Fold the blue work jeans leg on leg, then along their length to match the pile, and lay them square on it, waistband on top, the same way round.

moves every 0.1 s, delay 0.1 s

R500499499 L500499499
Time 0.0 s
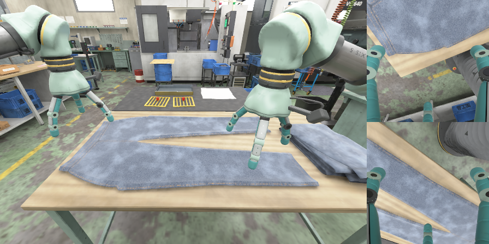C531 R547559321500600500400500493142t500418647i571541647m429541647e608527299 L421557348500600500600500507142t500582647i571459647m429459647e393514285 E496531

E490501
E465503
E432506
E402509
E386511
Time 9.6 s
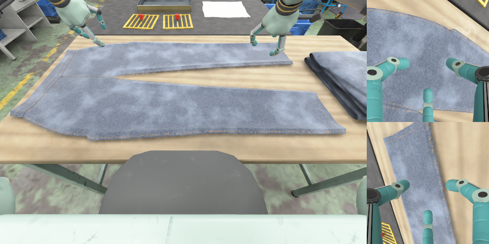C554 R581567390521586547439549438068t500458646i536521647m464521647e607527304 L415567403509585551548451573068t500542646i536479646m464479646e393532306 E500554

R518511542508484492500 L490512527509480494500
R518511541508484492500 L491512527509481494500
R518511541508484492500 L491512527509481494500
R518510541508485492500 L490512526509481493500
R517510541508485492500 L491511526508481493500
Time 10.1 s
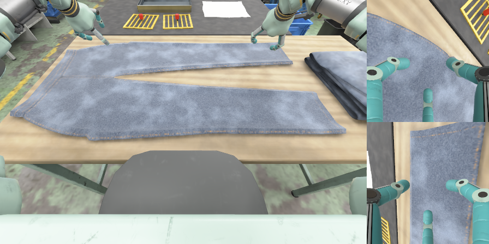C554 R588572408519578560461562432068t500458646i536521647m464521647e604535308 L411572415501578562522439576068t500542646i536479646m464479646e397538310 E500554

R516510539507486493500 L491511524508482494500
R515509535507487493500 L492510522507484495500
R513508532506488494500 L493508520507485495500
R511506527506489495500 L494506517506487496500
R510505523505491495500 L495506514506489496500
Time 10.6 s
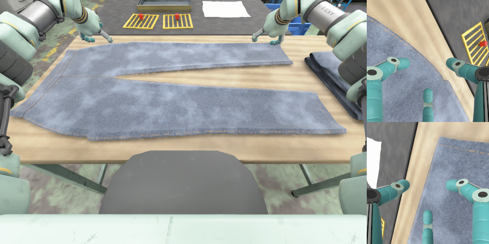C554 R595576424513571570481571432068t500458646i536521647m464521647e596542313 L407576426491572569498431572068t500542646i536479646m464479646e406542315 E500554

R508504518504493496500 L495505511505491497500
R506503514503495497500 L496503508504493498500
R504502508503496498500 L498502505502495499500
R503501504 L499501502502497499500
L500500500501498499500
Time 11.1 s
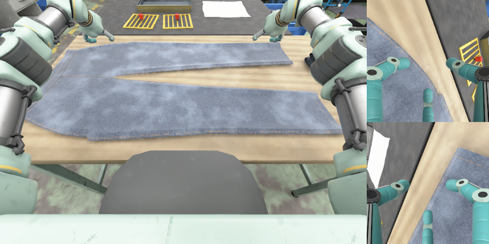C555 R598578432510567574491574434068t500458646i536521647m464521647e587544317 L405579431486569571487427567068t500542646i536479646m464479646e412544318 E500554

hold
hold
L500498497
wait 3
E500498
E500484
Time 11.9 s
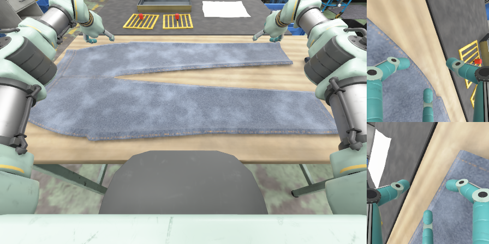C554 R598579432510566574491575434068t500458646i536521647m464521647e585544318 L405579431486568572486427567068t500542646i536479646m464479646e413544318 E500554

E500461
E500444
E500446
hold
hold
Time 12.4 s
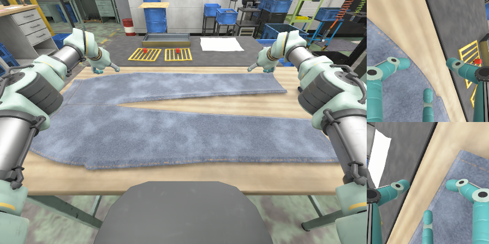C542 R598583429510566574491575434068t500458646i536521647m464521647e585549315 L405583428486568572486427567068t500542646i536479646m464479646e413549315 E500542

hold
hold
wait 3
R499500496 L501500497
R499502496 L501503497
R499506496 L501506497
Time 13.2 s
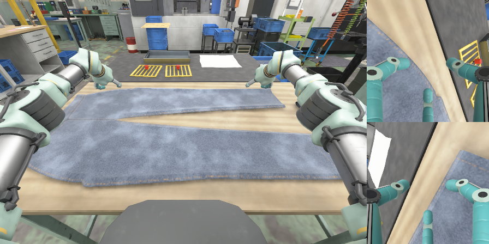C540 R598584429510566574491575434068t500458646i536521647m464521647e585550314 L405584428486568572486427567068t500542646i536479646m464479646e413550315 E500540

R499509497 L501509497
R499511497 L500510497
R499510497 L500510497
R499509496 L500509497
R499506496 L501507497
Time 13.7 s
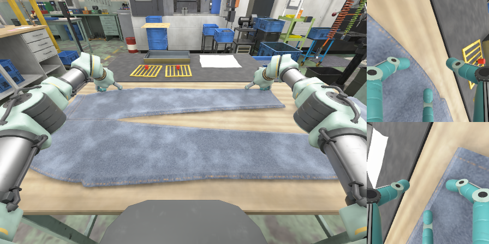C540 R598589429510566574491575434068t500458646i536521647m464521647e584552315 L405589428486568572486427567068t500542646i536479646m464479646e412552315 E500540

R499504496
hold
hold
hold
R499498495
